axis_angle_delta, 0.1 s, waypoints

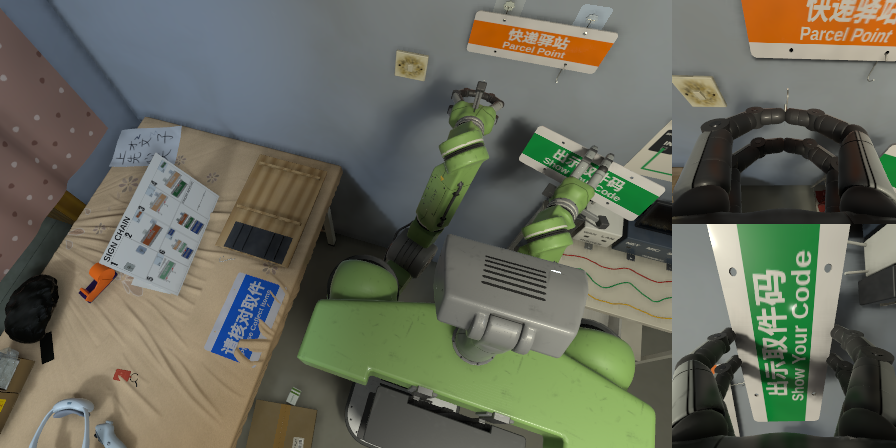R 531 -201 560, 89 -34 -30, -28 11 -96, 104, tips 18 -61 148, 18 59 147, -18 59 147, -18 -60 147. L 604 82 647, 91 -2 -41, -2 -100 0, 0, tips 18 7 130, 18 -6 130, -18 -5 130, -18 6 130. Base. Camera -121 125 1416, 38 20 -90, 32 -94 -7

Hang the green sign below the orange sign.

right position: 0.0 0.1 0.1; rotation: 0.08 0.97 0.21 0.8; gripper: 8.9; thumb: 0.0 2.0 0.1; index: 0.0 -3.7 -0.1; middle: 0.0 -3.8 -0.1; ring: 0.0 4.2 -0.1
left position: 0.1 -0.6 0.0; rotation: 0.08 0.99 0.12 4.1; gripper: 0.1; thumb: 0.0 -0.3 -0.2; index: 0.0 0.7 -0.4; middle: 0.0 0.7 -0.4; ring: 0.0 -0.7 -0.4
base: 0.0 0.0 0.0
